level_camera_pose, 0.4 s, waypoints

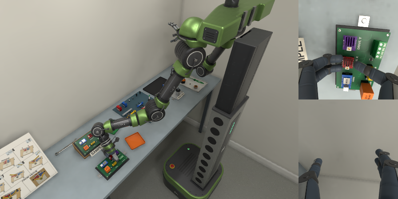R 181 613 1578, -57 21 79, -12 -98 17, 126, tips 0 -75 146, 12 74 147, -12 74 147. L -252 1053 654, -2 100 2, 76 3 -66, 22, tips 0 20 126, 12 -19 129, -12 -19 129. Base. Camera 1077, -1 65 76, 100 1 0
R545653644443521579488402517126t500500500i500500500m500500500 L437763413498600502576503434022t500500500i500500500m500500500 B500500500

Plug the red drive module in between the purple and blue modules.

R545653645443521579488402517126 L437763414498600502575503434036t500506503i500493501m500493501
